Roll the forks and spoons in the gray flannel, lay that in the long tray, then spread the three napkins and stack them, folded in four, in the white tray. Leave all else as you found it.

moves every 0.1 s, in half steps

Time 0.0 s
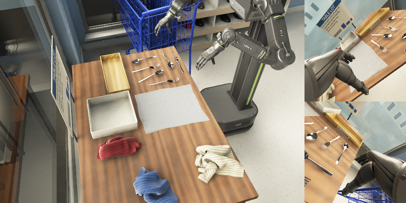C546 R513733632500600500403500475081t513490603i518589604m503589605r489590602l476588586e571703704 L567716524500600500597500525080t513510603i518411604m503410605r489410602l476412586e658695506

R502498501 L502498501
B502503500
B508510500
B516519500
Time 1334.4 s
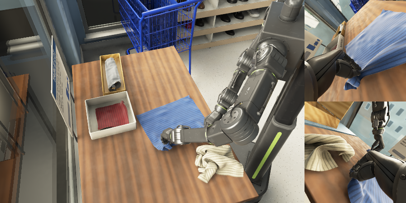C546 R568759441490595472421475444000t512531605i516541605m503540606r490538602l477540592e627719533 L516755426500600500551501414000t511467605i520461604m502458606r489462602l477460592e567657375

R493452520494502496500e466490535 L495474519497500497500
R492454523496502495500e474490532 L493472520
R491458527496502495500e481490529 L492472524497498499500
R491460531496502495500 L491470527497498499500
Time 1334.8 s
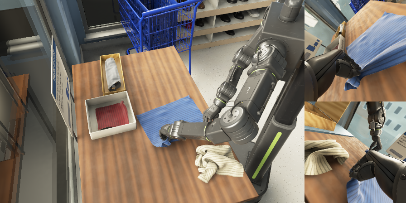C546 R566751445492595469419476446000t512531605i516541605m503540606r490538602l477540592e623718539 L514751429501600499552499414000t511467605i520461604m502458606r489462602l477460592e566656375

R488464537496502495500 L491470531
R487468539496502495500 L490468534497500499500
R485470540 L490468534
R485472540497502497500 L488468535497498499500
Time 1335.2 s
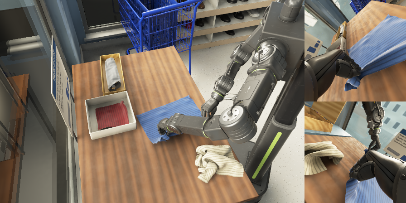C546 R564746451495594467418477447000t512531605i516541605m503540606r490538602l477540592e621716544 L512746434502600497552497415000t511467605i520461604m502458606r489462602l477460592e565655376

R485472540497502497500 L490470534
R486474542496502495500 L490474536497498499500
R484478543 L488476537
R485482544496502495500 L488480537497500499500
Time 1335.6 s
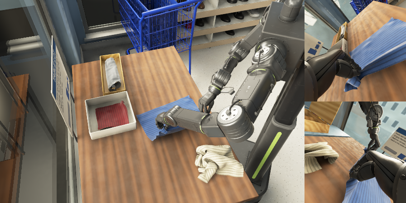C546 R562742458496594465417478449000t512531605i516541605m503540606r490538602l477540592e619714550 L510742440503600496553495415000t511467605i520461604m502458606r489462602l477460592e563656377

R484486543 L488484535
R485488544497502497500 L488488535497500499500
R484490543497502497500 L488490535
R484490543497502497500 L487490537e489532515
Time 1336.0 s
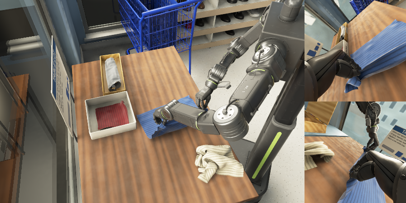C546 R559740465498593464416478450000t512531605i516541605m503540606r490538602l477540592e619712556 L508740445503600495553494415000t511467605i520461604m502458606r489462602l477460592e561658379

R486492542497500497500 L488492537497500499500e498554516
R486494542497500497500 L488494537497498499500e510572513
R485496544497502497500 L489496532e509574518
R485500544496502495500 L487500533e507572523
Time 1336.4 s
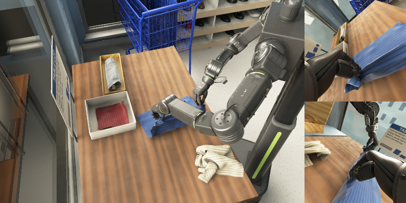C546 R556739472499592462416479451000t512531605i516541605m503540606r490538602l477540592e618710562 L505739452504600494553492416000t511467605i520461604m502458606r489462602l477460592e561668382

R485504544 L487502533498498501500e500564528
R485506544497502497500 L488504535e494558534
R485508544497502497500 L486506536497498499500e492550535
R485506544497502497500e503488525 L486504536e490546536
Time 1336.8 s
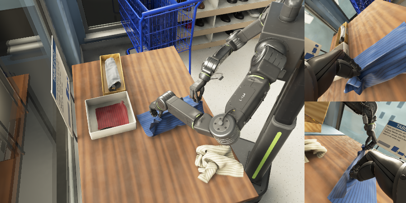C546 R553739479501592460415480452000t512531605i516541605m503540606r490538602l477540592e618708567 L503740457505600493554491416000t511467605i520461604m502458606r489462602l477460592e561677387

R484508543497502497500 L487506537e489542539
R484512543497502497500 L488510537498500501500e487538539
R484516543496502495500 L488514535496500501500
R484520543 L488518535496498500500
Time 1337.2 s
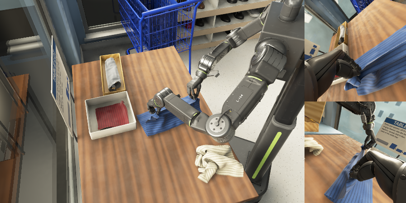C546 R550741486502591458414481453000t512531605i516541605m503540606r490538602l477540592e619706571 L500741463506600492554490416000t511467605i520461604m502458606r489462602l477460592e559684393

R484522543496502495500 L488522535
R486526542 L488524535497498499500
R486528542496502495500 L490526534
R486528542 L490526534497500499500
